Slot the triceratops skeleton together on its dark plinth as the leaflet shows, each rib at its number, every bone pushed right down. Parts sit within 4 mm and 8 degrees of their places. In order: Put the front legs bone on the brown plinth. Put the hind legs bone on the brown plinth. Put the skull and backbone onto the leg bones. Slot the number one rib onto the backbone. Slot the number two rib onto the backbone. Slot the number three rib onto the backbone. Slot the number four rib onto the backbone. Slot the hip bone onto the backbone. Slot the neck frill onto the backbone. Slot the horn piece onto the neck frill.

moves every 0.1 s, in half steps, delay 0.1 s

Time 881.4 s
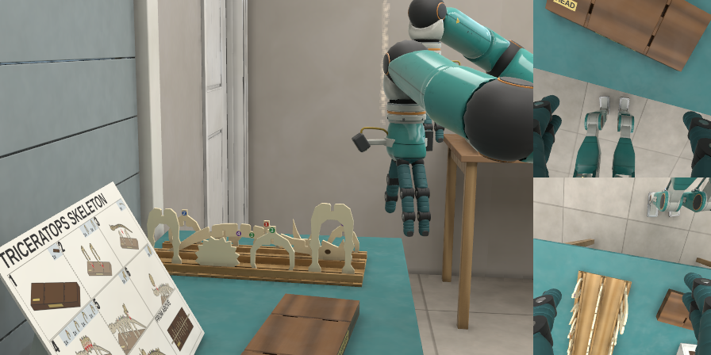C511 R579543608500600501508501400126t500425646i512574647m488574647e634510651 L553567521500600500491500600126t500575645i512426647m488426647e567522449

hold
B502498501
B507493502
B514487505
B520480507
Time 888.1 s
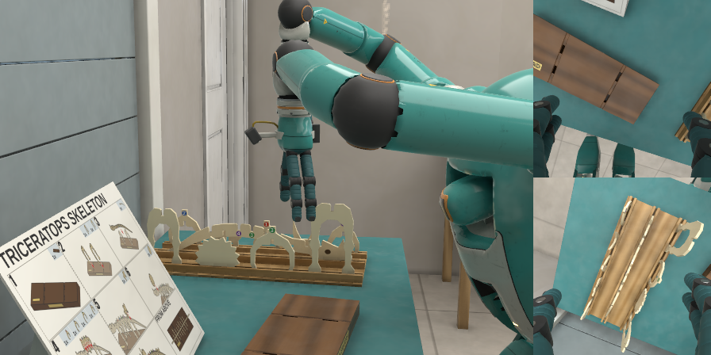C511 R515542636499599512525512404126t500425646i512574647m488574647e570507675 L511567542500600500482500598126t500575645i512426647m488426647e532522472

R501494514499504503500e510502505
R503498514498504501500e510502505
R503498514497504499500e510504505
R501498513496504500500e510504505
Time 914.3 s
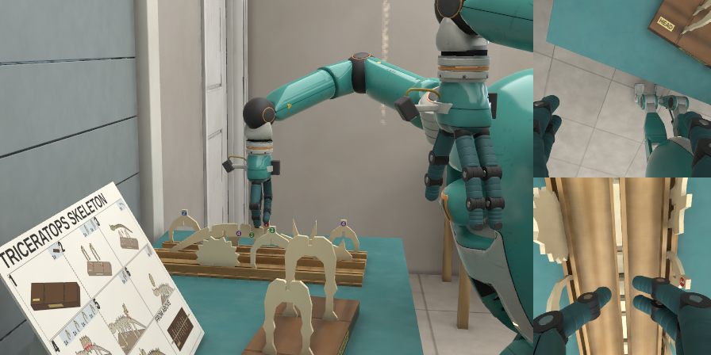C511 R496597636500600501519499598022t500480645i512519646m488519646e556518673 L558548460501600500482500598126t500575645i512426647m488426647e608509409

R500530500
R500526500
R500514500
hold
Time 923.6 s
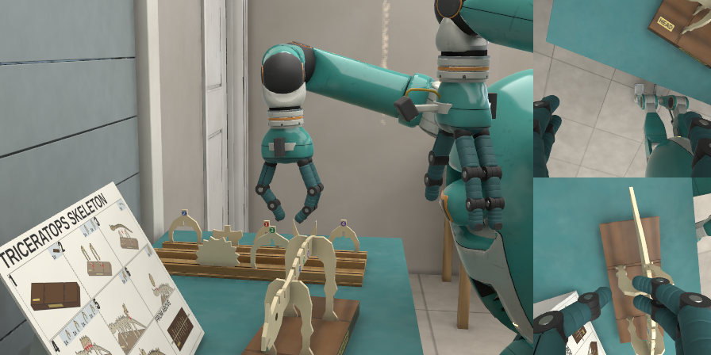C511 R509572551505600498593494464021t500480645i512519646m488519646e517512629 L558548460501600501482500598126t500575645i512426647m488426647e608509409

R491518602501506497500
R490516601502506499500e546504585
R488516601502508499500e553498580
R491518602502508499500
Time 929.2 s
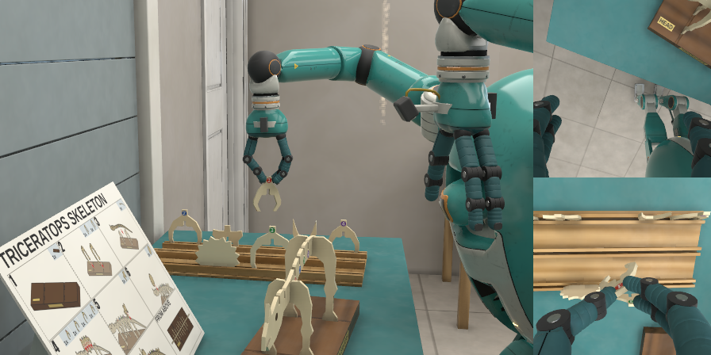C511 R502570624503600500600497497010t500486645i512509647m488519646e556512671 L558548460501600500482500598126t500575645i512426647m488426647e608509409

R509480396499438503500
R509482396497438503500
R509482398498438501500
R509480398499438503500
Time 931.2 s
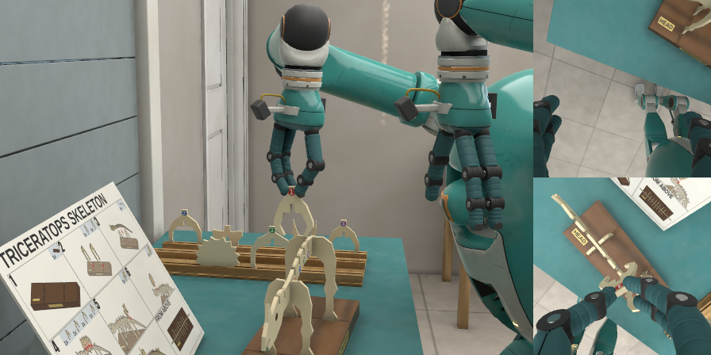C511 R510556512493600502433494574010t500486645i512509647m488519646e515511583 L558548460501600500482500598126t500575645i512426647m488426647e608509409

R499574487
R499554498
R503528501
hold
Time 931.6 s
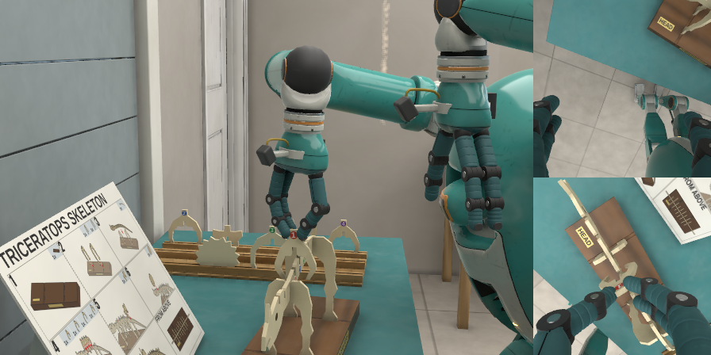C511 R510570509493600502429494570010t500486645i512509647m488519646e513517582 L558548460501600500482500598126t500575645i512426647m488426647e608509409

hold
hold
R498500501501500502500
R498502501502500506500
R498504501502500506500
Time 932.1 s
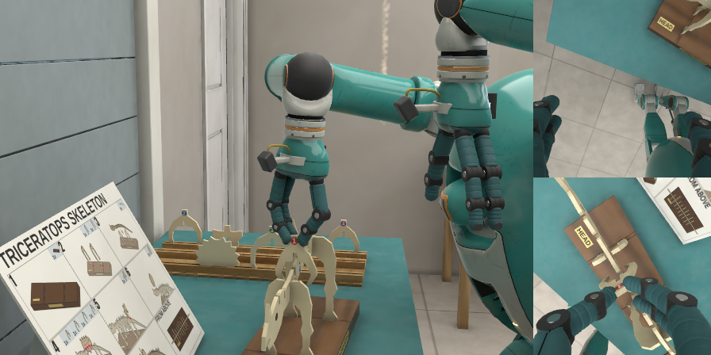C511 R510570509492600502429493570010t500486645i512509647m488519646e513517582 L558548460501600500482500598126t500575645i512426647m488426647e608509409

R498504501500500506500
R500506500
R500510500501500502500
R500516500
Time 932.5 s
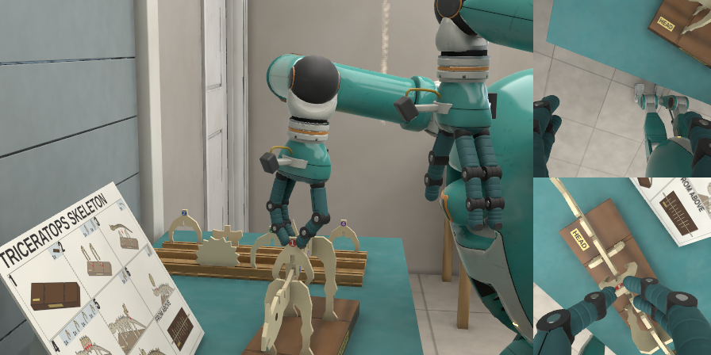C511 R510572509488599503429490570010t500486645i512509647m488519646e513517582 L558548460501600500482500598126t500575645i512426647m488426647e608509409

R500520500
R500524500
R500526500
R500526500
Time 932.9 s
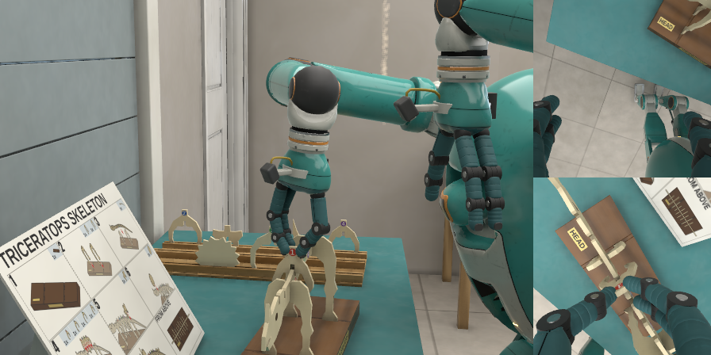C511 R510576509488599503429489570010t500486645i512509647m488519646e513520582 L558548460501600500482500598126t500575645i512426647m488426647e608509409

R500522500
R500514500
hold
hold
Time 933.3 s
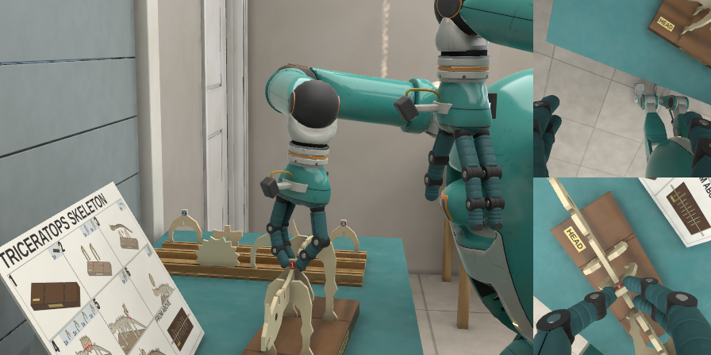C511 R510580509488599503429489570010t500487645i512509647m488519647e513521582 L558548460501600500482500598126t500575645i512426647m488426647e608509409

Rt500501500i500498499
Rt500499500i500499500
Rt500498500i500501500m500502500
Rt500498500i500502500m500503500
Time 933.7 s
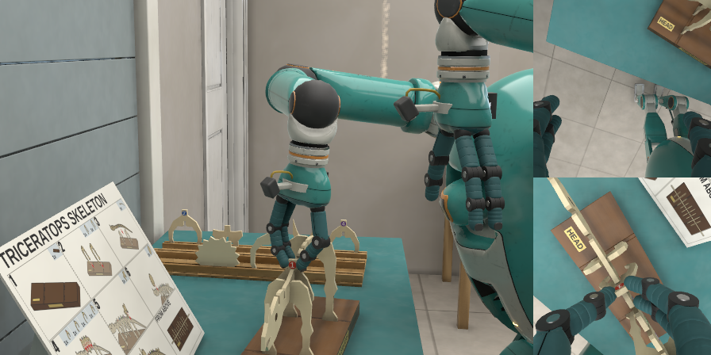C511 R510580509488599503429489570013t500485645i512511647m488520647e513521582 L558548460501600500482500598126t500575645i512426647m488426647e608509409

R500500500t500497500i500503500m500505500
R500494500m500502500
R498476501i500502500m500499500
R497460508t500498500i500507499m500496500e503472507
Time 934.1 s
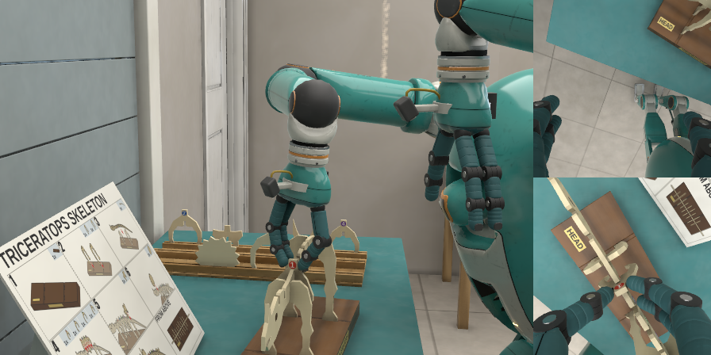C511 R510578509488599503429489570019t500482645i512513647m488523647e513520582 L558548460501600500482500598126t500575645i512426647m488426647e608509409

R486462536i500506499e497474536
R475474568500498500500e491482570
R466490588t500499500
R464500596501498497500
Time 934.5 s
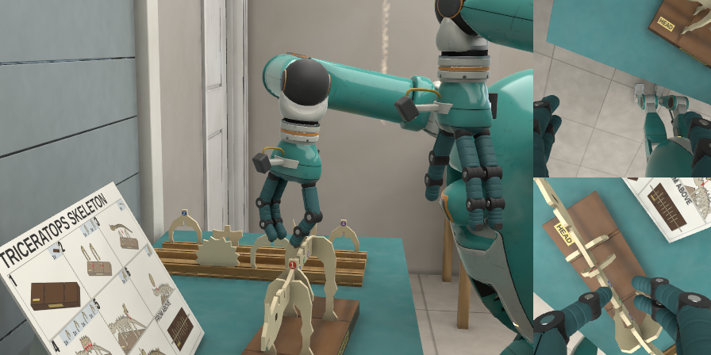C511 R505572522488599503429489570021t500481645i512519646m488519647e511516595 L558548460500600501482500598126t500575645i512426647m488426647e608509409

R465506597501496497500
R463506598
R463504598500498500500
R463504598501498497500
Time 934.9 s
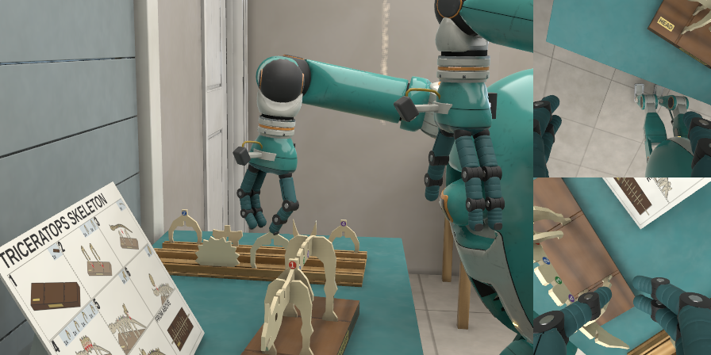C511 R497573544489599503427490568022t500480645i512519646m488519647e512518617 L558548460501600501482500598126t500575645i512426647m488426647e608509409

R462504596501498497500
R462504596500498500500
R463506598500496500500
R463506598e535496574
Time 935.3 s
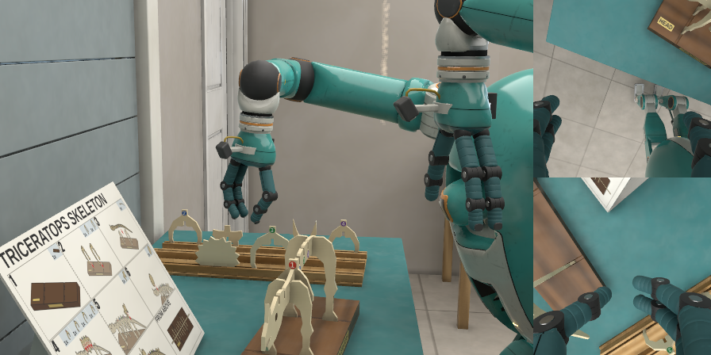C511 R489574565490599502426491566022t500480645i512519646m488519647e518520635 L558548460501600501482500598126t500575645i512426647m488426647e608509409

R462504596501498497500
R462504596
R463506598500498500500
R463504598500496500500
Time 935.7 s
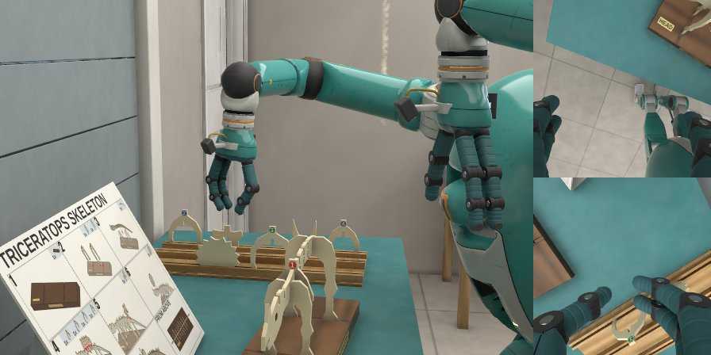C511 R481575587491600502425492565022t500480645i512519646m488519647e526519649 L558548460501600501482500598126t500575645i512426647m488426647e608509409

R463504598
R462504596502498499500
R462504596
R463504598500498500500
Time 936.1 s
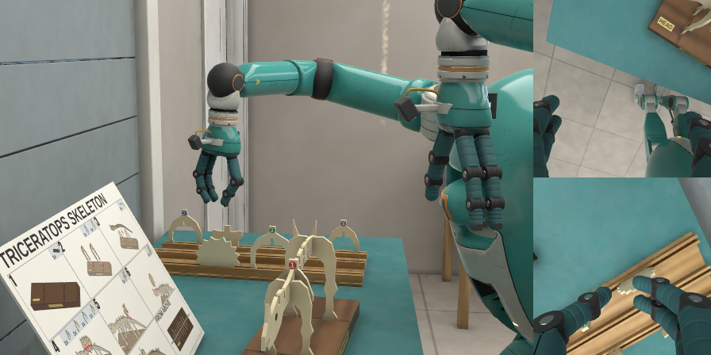C511 R473576608492600502423492564022t500480645i512519646m488519647e533520657 L558548460501600500482500598126t500575645i512426647m488426647e608509409

R463506598500498500500e523496521
R463506598500498500500
R462504596500496500500
R461504599
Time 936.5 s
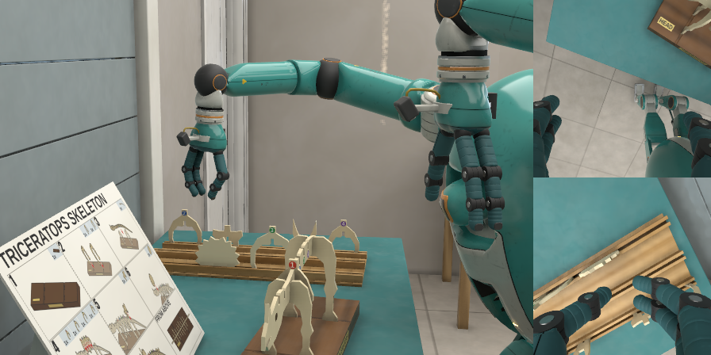C511 R465577630493600501422494562022t500480645i512519646m488519647e537520661 L558548460501600500482500598126t500575645i512426647m488426647e608509409

R463504598503498501500
R463504598503498501500
R463506598502498499500
R464512594502496499500
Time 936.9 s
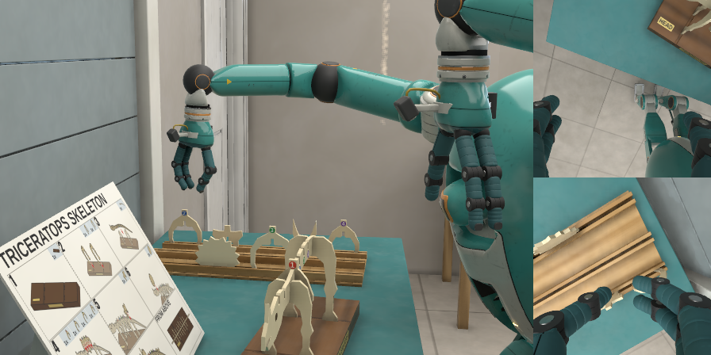C511 R457578652493600501421494561022t500480645i512519646m488519647e535523660 L558548460500600500482500598126t500575645i512426647m488426647e608509409

R469532581
R475552563
R486556536
R496546512
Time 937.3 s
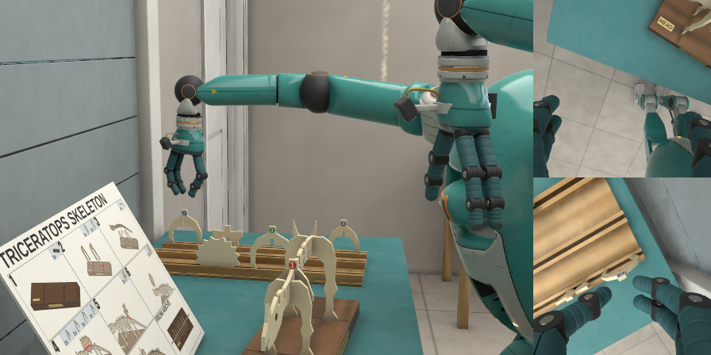C511 R452588666494600501420494560022t500480645i512519646m488519647e530529655 L558548460501600500482500598126t500575645i512426647m488426647e608509409

R499524503
R499508498
hold
hold
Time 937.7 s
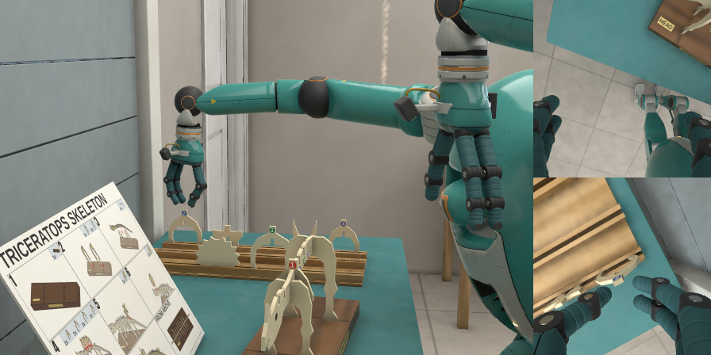C511 R452591666493600502420494560022t500480645i512519646m488519647e530530656 L558548460501600500482500598126t500575645i512426647m488426647e608509409

R502510499
R501522497499500498500
R501528497
R499524498
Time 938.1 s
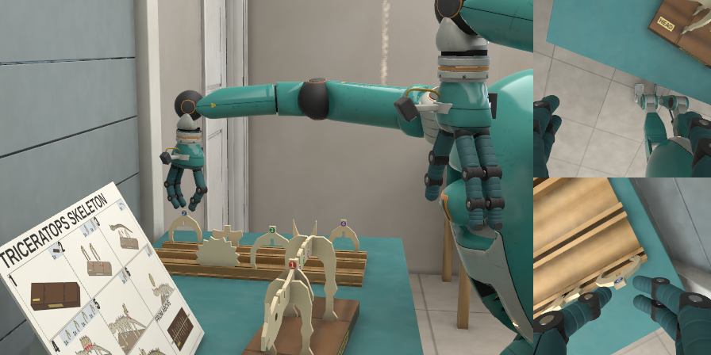C511 R452595665494600502420494560022t500480645i512519646m488519647e529532655 L558548460501600500482500598126t500575645i512426647m488426647e608509409

R500514500
hold
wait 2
Rt500507500i500491500
hold
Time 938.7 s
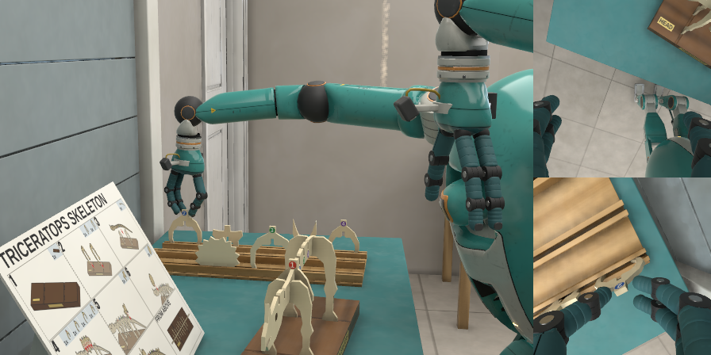C511 R452597665494600502420494560022t500480645i512519646m488519647e529533655 L558548460501600500482500598126t500575645i512426647m488426647e608509409

Ri500490499
Rt500503500i500492499
Rt500503500i500490498
Rt500505499i500488497
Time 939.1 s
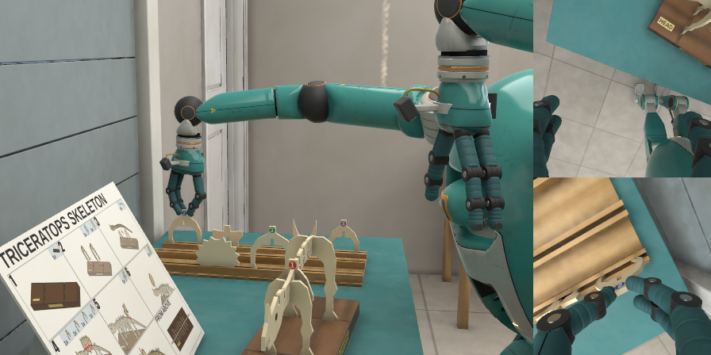C511 R452597665494600502420494560012t500485646i512510647m488519647e529533655 L558548460501600500482500598126t500575645i512426647m488426647e608509409

Rt500507499i500487496
Rt500509498i500485494
Rt500511496i500484492
Rt500512495i500484493
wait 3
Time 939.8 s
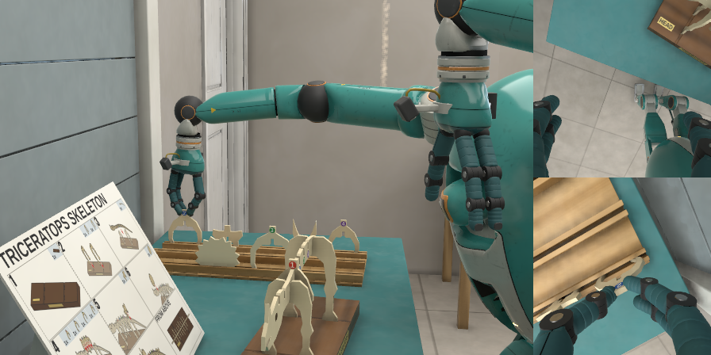C511 R452597665494600502420494560010t500487646i512509648m488519647e529533655 L558548460501600500482500598126t500575645i512426647m488426647e608509409

hold
R502502499
hold
R500502500
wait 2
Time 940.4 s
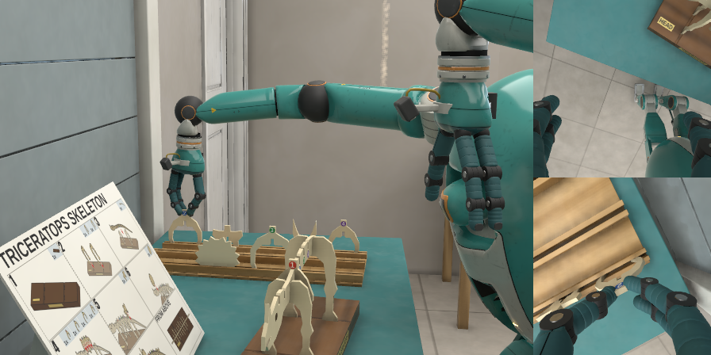C511 R452597665494600502420494560010t500487646i512509648m488519647e530533655 L558548460501600500482500598126t500575645i512426647m488426647e608509409

R500480500
R501456497
R504434488
R509424473e516458509
